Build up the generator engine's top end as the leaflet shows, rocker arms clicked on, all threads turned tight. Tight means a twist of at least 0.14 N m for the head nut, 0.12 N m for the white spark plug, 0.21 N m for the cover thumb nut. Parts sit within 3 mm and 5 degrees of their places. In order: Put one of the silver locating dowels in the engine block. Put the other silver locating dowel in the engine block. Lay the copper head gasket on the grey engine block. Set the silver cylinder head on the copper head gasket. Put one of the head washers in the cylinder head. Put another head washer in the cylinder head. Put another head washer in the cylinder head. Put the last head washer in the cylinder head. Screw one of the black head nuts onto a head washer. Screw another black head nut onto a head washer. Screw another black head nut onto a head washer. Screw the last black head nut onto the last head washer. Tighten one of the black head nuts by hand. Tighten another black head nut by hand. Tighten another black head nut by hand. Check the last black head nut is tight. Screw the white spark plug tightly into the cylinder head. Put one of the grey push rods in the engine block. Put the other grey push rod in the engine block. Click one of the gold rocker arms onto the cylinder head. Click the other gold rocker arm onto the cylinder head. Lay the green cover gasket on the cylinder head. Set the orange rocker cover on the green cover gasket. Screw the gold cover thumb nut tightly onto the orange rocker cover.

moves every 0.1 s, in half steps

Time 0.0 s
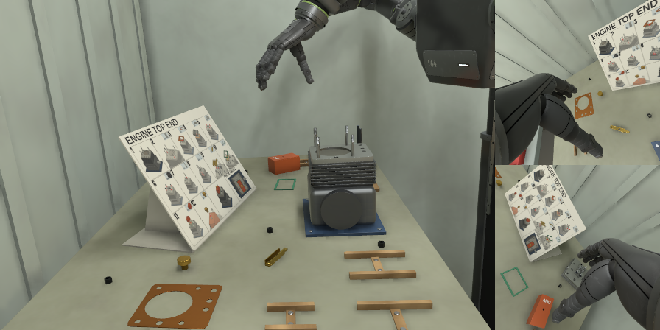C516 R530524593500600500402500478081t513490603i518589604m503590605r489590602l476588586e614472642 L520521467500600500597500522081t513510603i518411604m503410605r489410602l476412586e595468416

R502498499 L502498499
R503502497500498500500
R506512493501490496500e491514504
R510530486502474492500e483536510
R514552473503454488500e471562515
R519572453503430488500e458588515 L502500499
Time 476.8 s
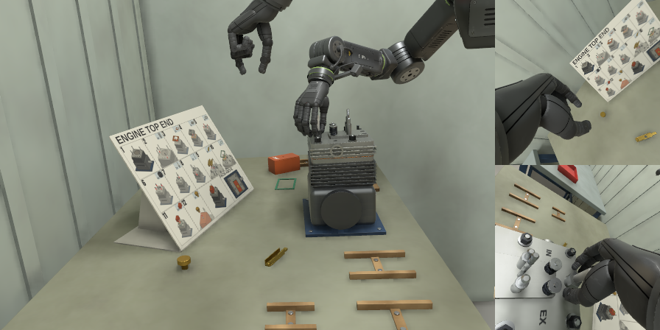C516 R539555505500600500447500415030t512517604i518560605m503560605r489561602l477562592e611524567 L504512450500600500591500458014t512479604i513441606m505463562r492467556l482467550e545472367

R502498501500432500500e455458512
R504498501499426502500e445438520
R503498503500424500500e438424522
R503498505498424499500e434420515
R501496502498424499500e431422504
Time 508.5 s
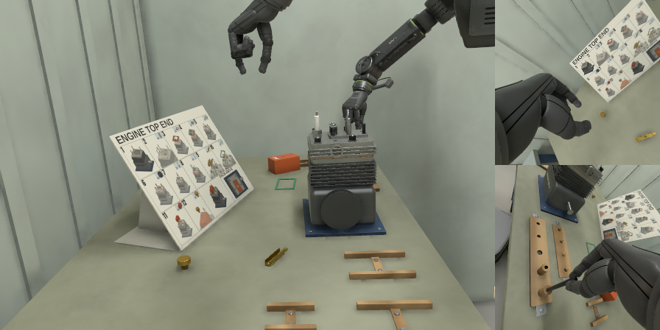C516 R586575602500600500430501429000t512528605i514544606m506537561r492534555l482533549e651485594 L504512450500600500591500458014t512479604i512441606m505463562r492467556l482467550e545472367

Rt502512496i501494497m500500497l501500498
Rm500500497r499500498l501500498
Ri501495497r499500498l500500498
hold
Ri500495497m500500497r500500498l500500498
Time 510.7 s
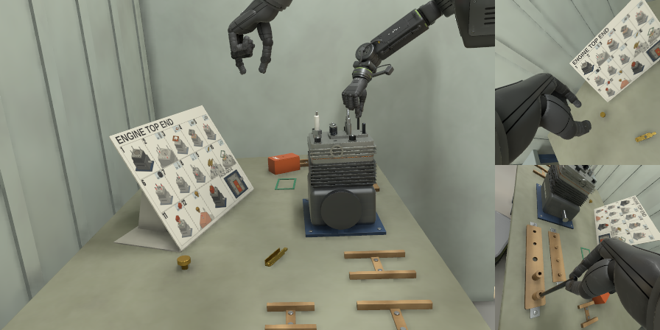C516 R585563600500600501431501427000t513528605i514544606m506537554r492535548l483532546e657480594 L504512451500600500591500458014t512479604i512441606m505463562r492467556l482467550e545472367

R487374434498474501500
R487372426498470501500
R486372423500468500500
R487372422500466500500
R487372422498466499500
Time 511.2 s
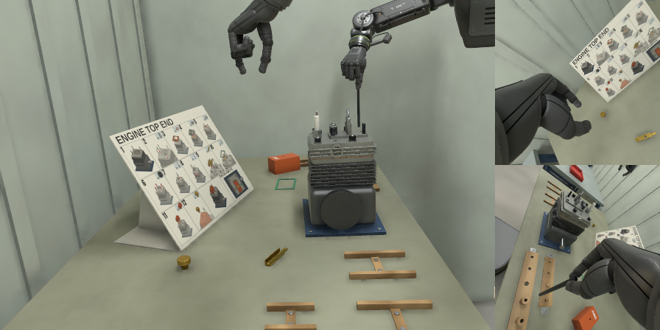C516 R582537587500600500447500415000t513528605i514544606m506537554r492535548l483532546e662475593 L504512450500600500591500458014t512479604i512441606m505463562r492467556l482467550e545472367

R486374417498466499500
R483388404498460499500
R479408388498454501500
R475440373496446501500
R472466361496442499500e408496518
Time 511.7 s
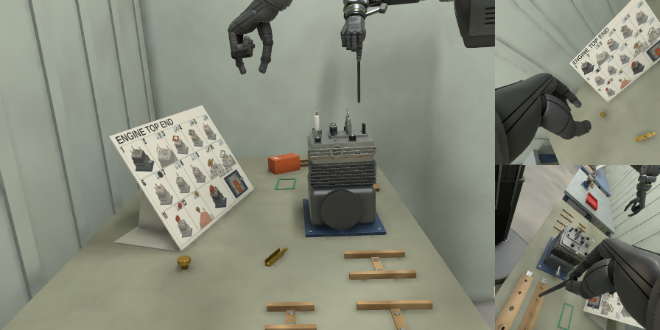C516 R579517567499600500473499404000t513528605i514544606m506537554r492535548l483532546e656473594 L504512450500600500591500458014t512479604i512441606m505463562r492467556l482467550e545472367

R472484355496440499500e390496515
R470494353496438499500e375494509
R471498351496438501500e363494501
R471498351496438501500e352476488 Le498500501
R471498351496438501500e342464473
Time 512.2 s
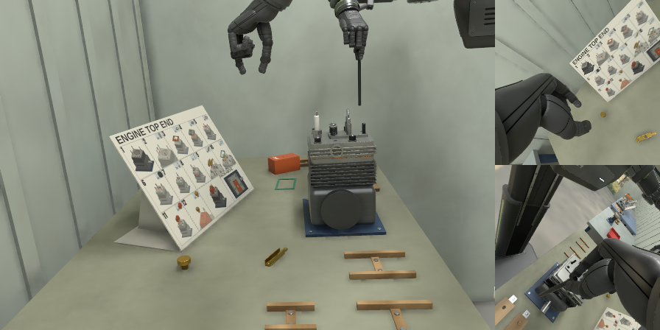C516 R573515541500600498510498401000t513528605i514544606m506537554r492535548l483532546e632471595 L504512450500600500591500458014t512479604i512441606m505463562r492467556l482467550e545472367

R473498351498438499500e334456456
R473500358498442499500e339462443
R476500369498446499500e354464435
R481500395496456499500e383468436
R488500424498468499500e415478447
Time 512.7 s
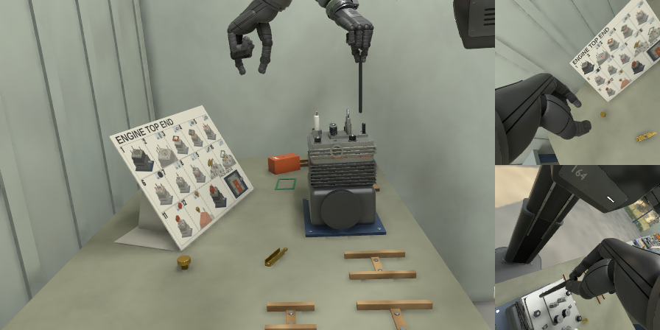C516 R568515513502600498548497413000t513528605i514544606m506537554r492535548l483532546e602464585 L504512450500600500591500458014t512479604i512441606m505463562r492467556l482467550e545473367

R494500455498482501500e453486468
hold
hold
R502498499
hold
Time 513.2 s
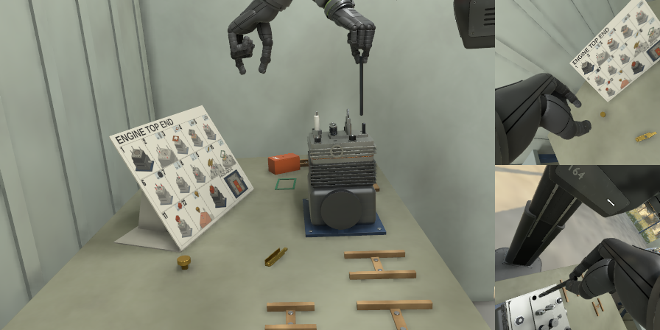C516 R566515506502600497558496418000t513528605i514544606m506537554r492535548l483532546e596462581 L504512450500600500591500458014t512479604i512441606m505463562r492467556l482467550e545473367

hold
hold
hold
R503500503
R505500504
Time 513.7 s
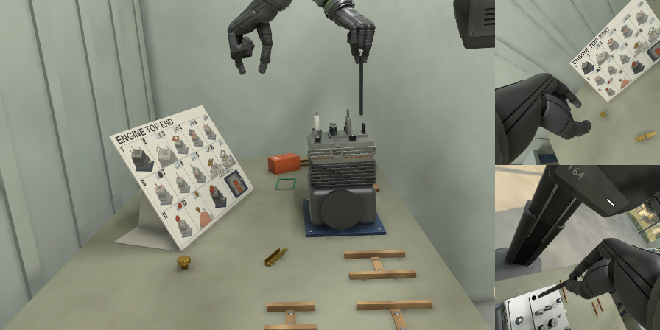C516 R566515506502600497558496418000t513528605i514544606m506537554r492535548l483532546e596462581 L504512450500600500591500458014t512479604i512441606m505463562r492467556l482467550e545473367

hold
hold
hold
R502508499498500499500
R502518499
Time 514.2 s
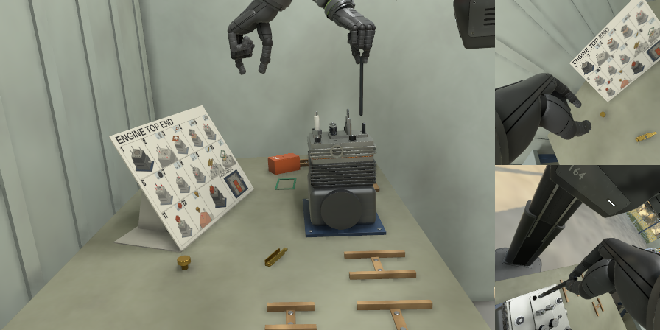C516 R567515506502600497558496418000t513528605i514544606m506537554r492535548l483532546e596462581 L504512450500600500591500458014t512479604i512441606m505463562r492467556l482467550e545473367

R502528499499500498500
R502532499
R504534499
R504532499
R504528501
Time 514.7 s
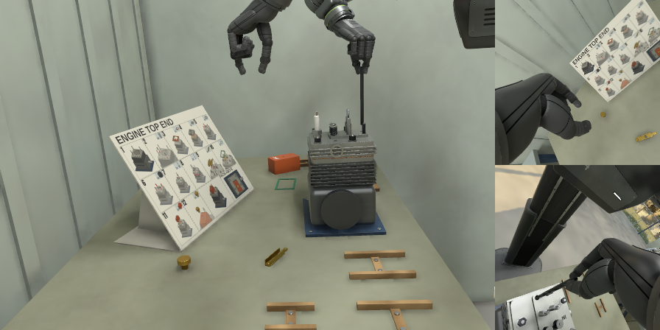C516 R566522505503600496558495418000t513528605i514544606m506537554r492535548l483532546e595465580 L504512450500600500591500458014t512479604i512441606m505463562r492467556l482467550e545473367

R502522501
R502516501499500502500
R502512501
R504508501
hold
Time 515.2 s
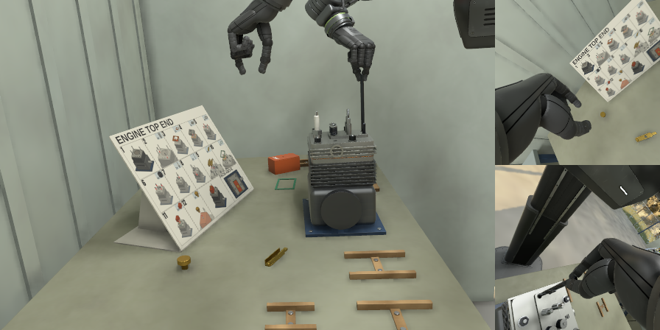C516 R566525505503600496558495418000t513531604i514543605m506537554r492535548l483532546e595467580 L504512450500600500591500458014t512479604i512441606m505463562r492467556l482467550e545473367

hold
hold
Rl499500500
R502500501
R502512501
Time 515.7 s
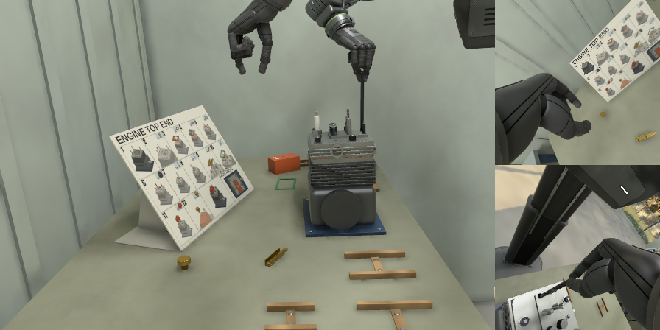C516 R567526506503600496558495418000t513532603i514542605m506537554r492535548l482532546e595467581 L504512450500600500591500458014t512479604i512441606m505463562r492467556l482467550e545473367

R502528501
R502540501
R502546501
R504538501
hold
